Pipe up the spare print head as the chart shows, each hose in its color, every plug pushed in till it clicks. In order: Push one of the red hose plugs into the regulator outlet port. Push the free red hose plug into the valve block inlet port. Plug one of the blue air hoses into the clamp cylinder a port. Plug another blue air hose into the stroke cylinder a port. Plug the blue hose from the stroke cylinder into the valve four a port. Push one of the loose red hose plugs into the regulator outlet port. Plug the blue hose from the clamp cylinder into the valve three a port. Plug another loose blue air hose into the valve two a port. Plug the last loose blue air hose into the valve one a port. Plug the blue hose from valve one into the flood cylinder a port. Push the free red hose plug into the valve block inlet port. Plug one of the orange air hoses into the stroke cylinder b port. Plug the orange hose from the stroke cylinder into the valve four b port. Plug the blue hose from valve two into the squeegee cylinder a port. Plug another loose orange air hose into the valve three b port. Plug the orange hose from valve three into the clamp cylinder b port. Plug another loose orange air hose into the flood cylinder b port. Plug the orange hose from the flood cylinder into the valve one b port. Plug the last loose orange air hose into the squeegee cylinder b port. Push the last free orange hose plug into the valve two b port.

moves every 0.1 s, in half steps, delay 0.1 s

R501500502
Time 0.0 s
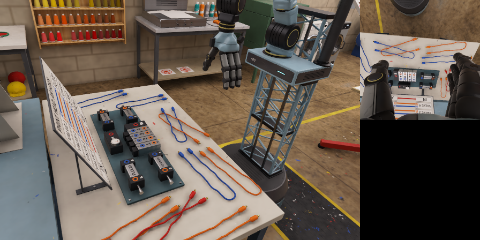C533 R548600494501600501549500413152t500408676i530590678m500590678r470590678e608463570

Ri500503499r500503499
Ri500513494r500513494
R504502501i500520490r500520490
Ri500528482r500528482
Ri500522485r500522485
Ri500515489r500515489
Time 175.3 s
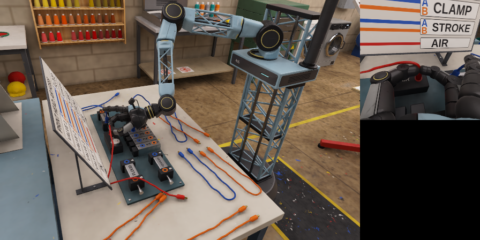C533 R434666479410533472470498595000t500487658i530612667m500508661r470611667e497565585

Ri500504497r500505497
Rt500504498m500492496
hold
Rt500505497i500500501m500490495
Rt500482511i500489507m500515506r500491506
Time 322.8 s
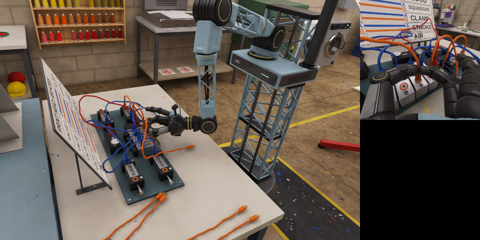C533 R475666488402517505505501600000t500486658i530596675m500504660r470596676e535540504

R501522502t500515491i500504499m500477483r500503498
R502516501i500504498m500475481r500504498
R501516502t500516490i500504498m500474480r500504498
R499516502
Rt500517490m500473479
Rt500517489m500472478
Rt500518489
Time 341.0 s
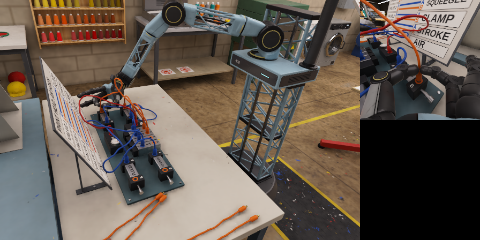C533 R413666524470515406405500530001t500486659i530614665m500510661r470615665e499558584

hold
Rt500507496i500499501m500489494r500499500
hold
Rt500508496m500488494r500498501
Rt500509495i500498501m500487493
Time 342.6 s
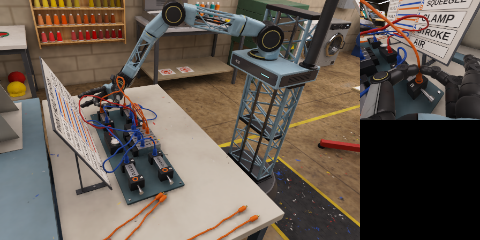C533 R413666524470515406405500530000t500486659i530609669m500509661r470610668e498558584

R503528503t500514491i500498501m500479486r500498502
R502528499
R503528497t500515491i500498501m500478485
R501528496
Rt500516490i500498501m500477484
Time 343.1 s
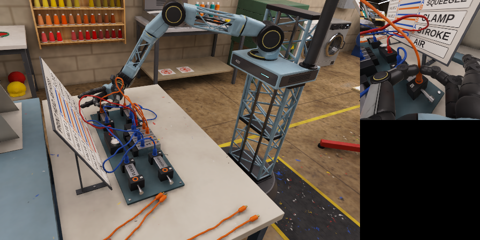C533 R413666524470515406405500530000t500486659i530607670m500509661r470608670e498558584

hold
Ri500498501m500475483r500499500
Rt500517489i500498501
Ri500498502m500474482r500498501
Rt500518489i500498502r500496502
Ri500498501m500473481
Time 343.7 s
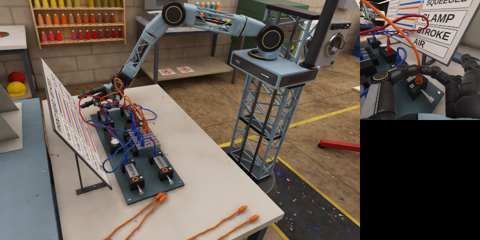C533 R413666524470516406405500530000t500486658i530604672m500509661r470606671e498558584

Rt500518488i500497501m500473480r500496502
hold
R502524499t500519487i500498501m500472479r500497501
R502518499
R502516499t500520487i500498501m500471478r500498501
hold
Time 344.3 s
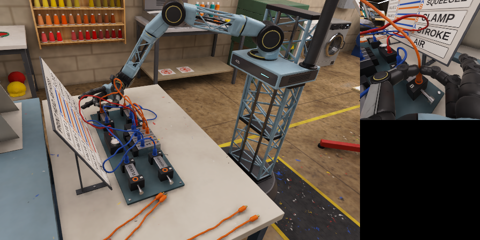C533 R413666524470516406405500530000t500487658i530600674m500509660r470600673e499557584

Ri500498501m500469477r500498501
R502516499t500521486i500498501m500469476
hold
Rt500521485i500498501m500468475r500498501
hold
R502514499t500522485i500498501m500467474r500497502
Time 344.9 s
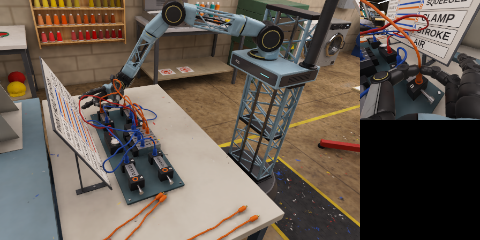C533 R413666524470516406405500530000t500487658i530598675m500509660r470598674e499557584

R504508501
R503500503i500498501
R505498506
R504500507
R505502506t500520486m500469476
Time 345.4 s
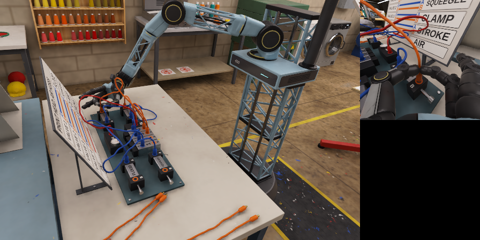C533 R413666525470516406405500530000t500487659i530596676m500509661r470595676e499556584

Rt500518487m500471479r500501500
Rt500516489i500502499m500474482r500503499
Rt500514491i500504498m500477485r500504498
Rt500512492i500507497m500480487r500506497
Rt500510493i500508496m500484490r500507496
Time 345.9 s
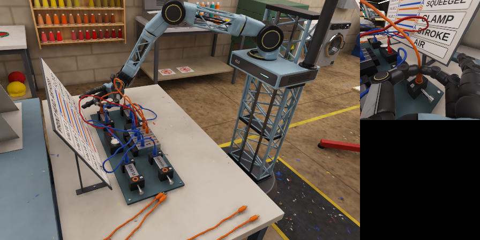C533 R413666525470516406405500530000t500487659i530599674m500509661r470599674e499556584

Rt500508495i500508495m500487493r500508495
R503504505i500507495m500486492r500508495
Rt500509494i500506496r500506496
R503508505t500510494m500485491
R503512503i500503499m500484490r500502499
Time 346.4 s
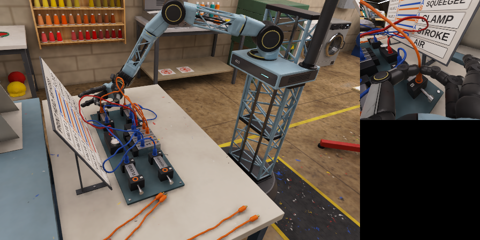C533 R413666525470516406405500530000t500487659i530609668m500509661r470609668e499556585

R503518503t500511493i500501500
R503522503m500483489
R505526504t500512492m500482488r500499501
R505528506i500499501m500481488
R503526503t500513492i500498501r500498501
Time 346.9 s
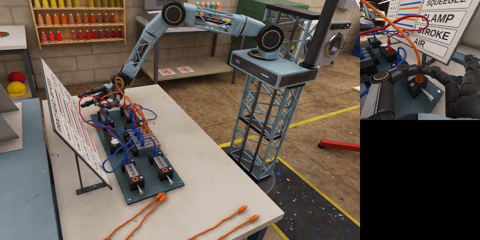C533 R413667525470515406405500530000t500486659i530610668m500509661r470610668e498558585

Rm500480487
hold
Rt500514491i500499501m500479486r500499501
Ri500498501m500478485r500498501
hold
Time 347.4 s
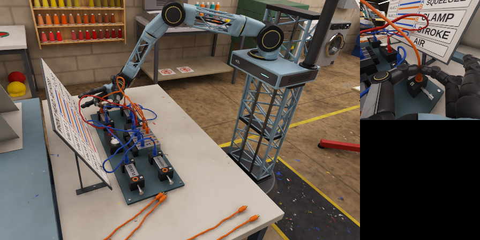C533 R413667525470515406405500530000t500486659i530607670m500509661r470607670e498558585

Rt500515490i500498501m500477484r500498501
Ri500499501m500476483r500499501
R504516501t500513491i500501499m500480486r500501499
R502506501t500502495i500509494m500494493r500509494
R502502501500500500500t500491499i500516489m500510498r500516489
Rt500487500m500515499
R507494517t500486502i500511491m500517501r500511491
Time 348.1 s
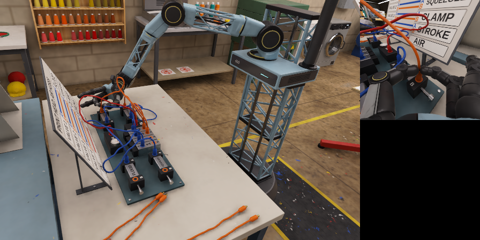C533 R413667525470516406405500530011t500481658i530620661m500515659r470620661e498558585

R514478538t500489500m500510501
R519462556502500501500t500492499m500503500
R521452563504502501500i500504496m500499500r500505496
R522440565512504502500t500501500i500503497e517432486
R527430569522508503500t500503501r500504496e527406446
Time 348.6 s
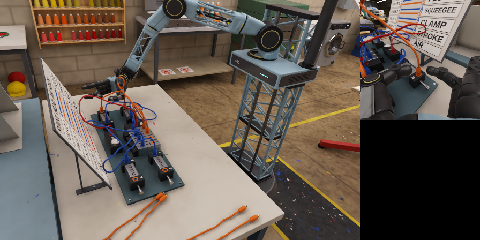C533 R417658538468519407405499532031t500470657i530621660m500524660r470624658e501546588

R536422565530510505500t500504501r500501499e538388438
R555426559531510507500i500503497e548384454
R576434552529508507500
R601446533531506507500
R620456511531504507500i500503497
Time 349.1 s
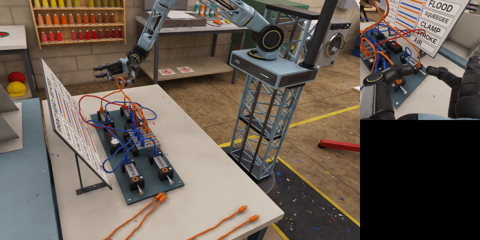C533 R433641552459539418409485538027t500474658i530619662m500524660r470625656e515514578

R633466497534500506500
R633472490534498506500i500503497
R631476475534496504500i500503497
R629482456534494504500i500503497
R617488431534492504500e594432424
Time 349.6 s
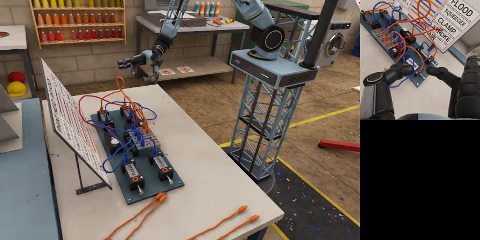C533 R465634547456558432410469532027t500474658i530616664m500524660r470625657e537488566

R605494415535490502500i500505496e595442420
R594498403535488502500e590446444
R588498397535486502500e579448480
R585500394535482502500i500505496e573458480
R585500392534480500500i500504496e568468469
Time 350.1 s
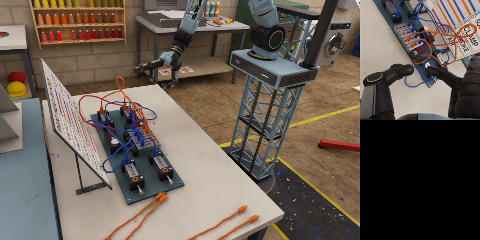C533 R487633524460575447409460512026t500474658i530621660m500524660r470625657e560473556

R588500389534480498500e565478457
R586498390532478497500i500504496
R579500392530476499500
R570504394528476498500
R555506416522482496500
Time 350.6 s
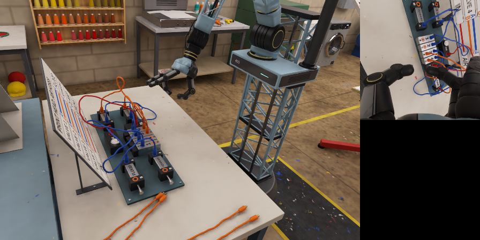C533 R507634497471588462409462483026t500474658i530621660m500524660r470625657e576468548

R531504447513488498500
R516506469507492498500
R514510475505494497500i500505496
R513508472504494499500
R513506472506494500500
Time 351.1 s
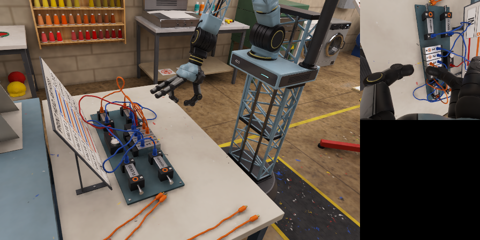C533 R512634486475591468410466473026t500474658i530624658m500524660r470625657e571469552

R513504472506494500500i500501499
R511504472504494499500
R513506464505492497500e441530509
R514508433511486497500
R511508401516480496500
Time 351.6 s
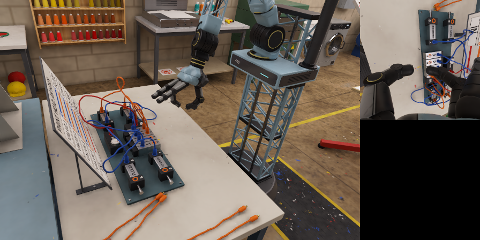C533 R514634476478593472412468464026t500474658i530625656m500524660r470625657e560473556

R510510380521476494500
R510510371521474494500
R512510366519474493500e410602433
R510510365516474495500e424606420
R503510367514476494500e437612412
